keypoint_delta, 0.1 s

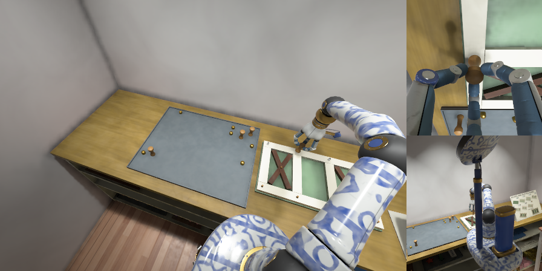R 491 683 496, -1 100 1, -76 0 -65, 23, tips 0 -19 146, 17 9 146, -17 9 146. Base. Camera 773, 0 78 63, 100 0 0

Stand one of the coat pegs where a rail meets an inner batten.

R500504500489500491511500510t500510496i489493494m512491493 B500500500
